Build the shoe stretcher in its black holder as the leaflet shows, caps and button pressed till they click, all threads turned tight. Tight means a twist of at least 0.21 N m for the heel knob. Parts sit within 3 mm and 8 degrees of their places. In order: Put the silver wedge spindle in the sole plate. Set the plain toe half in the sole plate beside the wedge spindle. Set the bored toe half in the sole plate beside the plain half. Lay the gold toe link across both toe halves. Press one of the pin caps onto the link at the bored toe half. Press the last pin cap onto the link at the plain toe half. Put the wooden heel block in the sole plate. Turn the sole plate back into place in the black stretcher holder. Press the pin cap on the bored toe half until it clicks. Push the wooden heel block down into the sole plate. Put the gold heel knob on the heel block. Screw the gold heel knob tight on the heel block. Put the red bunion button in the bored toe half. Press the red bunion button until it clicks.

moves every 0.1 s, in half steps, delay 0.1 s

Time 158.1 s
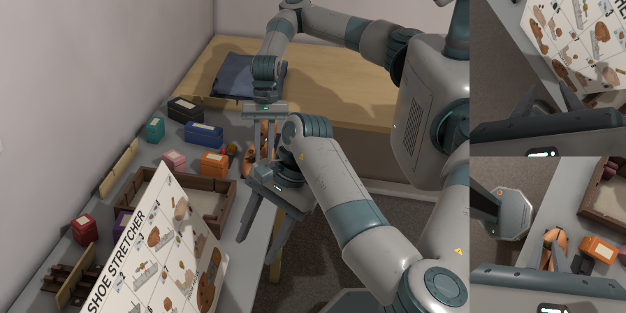C533 R527712571501596471400500497021e556636670 L515678443471595494424480561060e568634372

hold
hold
R503488501
R501478502
R497470502500504500500
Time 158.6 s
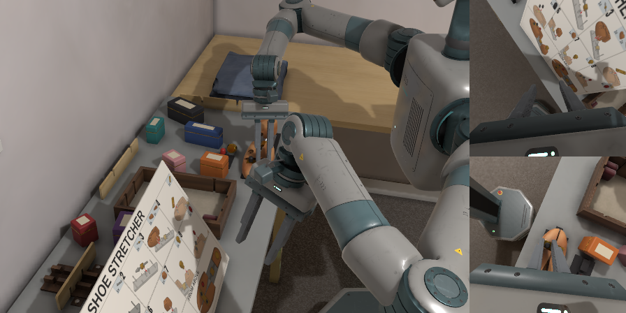C533 R527712571501596471400500497019e556636670 L515678443471595494424480561060e569634372

R488470503500510500503
R477480506500520500500
R468488510500528500500
R463496510501534502500
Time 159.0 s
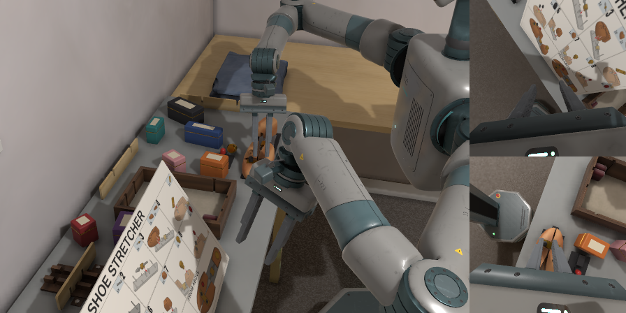C533 R525707571499596471400500505022e556634670 L515678443471595494424480561060e568634372

R465500509501532502500
R475506505501524502500
R483512504
hold
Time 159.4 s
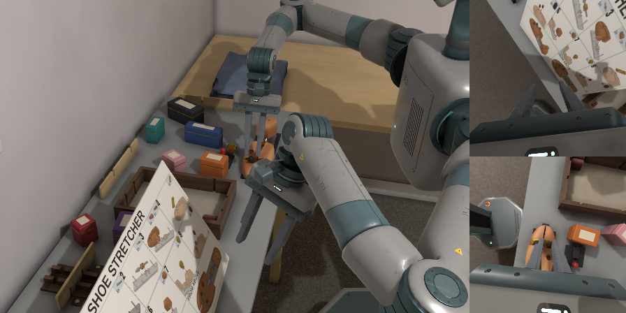C533 R519708573494596472402500522022e556634670 L515678443471595494424480561060e568634372

hold
R503500501498500501500
hold
hold
